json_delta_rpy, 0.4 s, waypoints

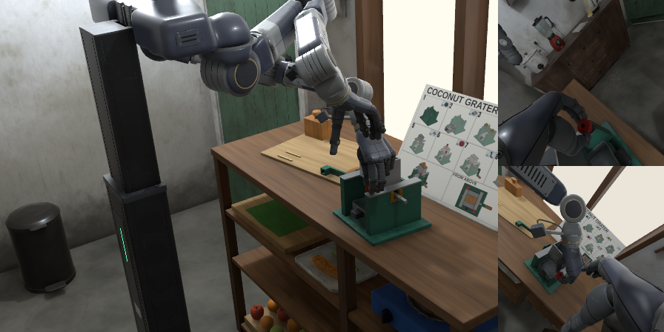R 303 -333 308, 0 1 -100, 98 21 0, 96, tips 15 -12 123, 21 106 124, 4 106 125, -13 107 122, -28 104 102. L 390 -291 152, 0 -2 -100, 26 97 -2, 21, tips 15 -29 124, 24 -65 125, 6 -64 125, -10 -43 56, -22 -42 51. Base. Camera -471 -1397 870, 40 82 -42, 87 -47 -10

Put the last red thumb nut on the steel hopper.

{"right": {"position": {"x": 0.3, "y": -0.2, "z": 0.0}}, "left": {"position": {"x": 0.6, "y": 0.3, "z": -0.4}, "grip": 0.25, "thumb": {"thumb_x": 0.2, "thumb_y": 2.8, "thumb_z": 0.0}, "index": {"index_x": 0.4, "index_y": -2.5, "index_z": 0.0}, "middle": {"middle_x": 0.1, "middle_y": -2.3, "middle_z": 0.2}, "ring": {"ring_x": -0.3, "ring_y": 0.6, "ring_z": 0.1}, "little": {"little_x": 0.6, "little_y": 0.4, "little_z": 0.5}}}
